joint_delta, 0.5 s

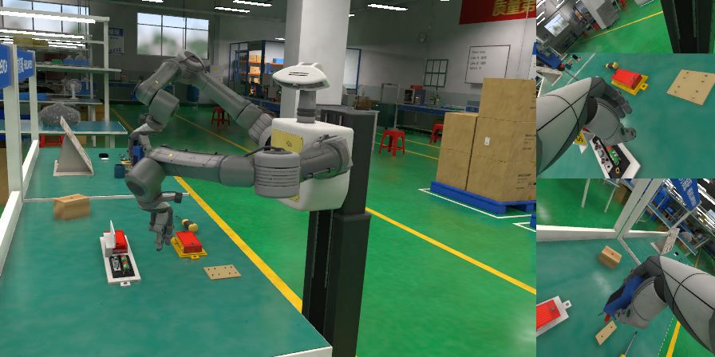R joints 123 60 -111 106 -89 92 -53, 563 -229 247, 1 0 -100, 42 -91 0, 36, tips 14 23 134, 24 75 135, 6 75 135, -11 70 131. L joints 77 58 -71 101 125 -71 -68, 575 150 95, 0 0 -100, 50 87 0, 28, tips 15 -28 135, 25 -73 135, 7 -73 135, -11 -43 71. Torso joints 639. Base. Camera 882 1393 568, -44 -87 -21, -90 43 6

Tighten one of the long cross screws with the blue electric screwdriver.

R521370550579603525716485t503538487i498478493m500489496r500494498 L499500500501499501500499t500500500i500501500 T501 B500500500
